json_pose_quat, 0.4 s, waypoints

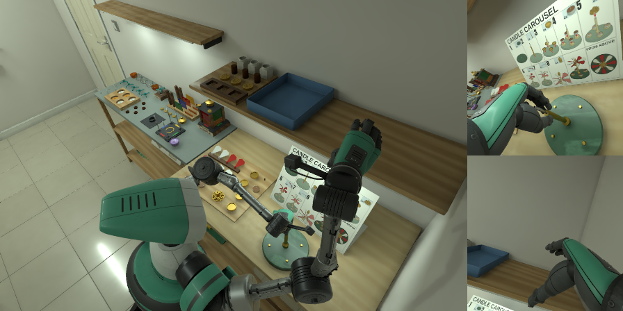R 465 -303 676, 63 44 -64, 73 -5 68, 96, tips 15 -12 123, 21 106 124, 4 106 125, -13 107 122, -28 104 102. L 440 -178 158, 2 -3 -100, -86 -51 0, 9, tips 15 -34 125, 24 -58 125, 6 -58 125, -10 -40 66, -22 -39 60. Base. Camera -23 -514 1133, 43 58 -70, 75 -66 -9
{"right": {"position": [0.465, -0.303, 0.676], "rotation": [0.101, 0.594, 0.683, 0.412], "gripper": 0.096, "thumb": [0.015, -0.012, 0.123], "index": [0.021, 0.106, 0.124], "middle": [0.004, 0.106, 0.125], "ring": [-0.013, 0.107, 0.122], "little": [-0.028, 0.104, 0.102]}, "left": {"position": [0.440, -0.178, 0.158], "rotation": [0.007, 0.870, -0.493, 0.015], "gripper": 0.009, "thumb": [0.015, -0.034, 0.125], "index": [0.024, -0.058, 0.125], "middle": [0.006, -0.058, 0.125], "ring": [-0.010, -0.040, 0.066], "little": [-0.022, -0.039, 0.060]}, "base": [0.000, 0.000, 0.000]}

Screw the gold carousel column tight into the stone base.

{"left": {"position": [0.441, -0.178, 0.158], "rotation": [0.008, 0.827, -0.562, 0.015], "gripper": 0.005, "thumb": [0.015, -0.038, 0.124], "index": [0.024, -0.053, 0.125], "middle": [0.006, -0.056, 0.125], "little": [-0.021, -0.039, 0.060]}}
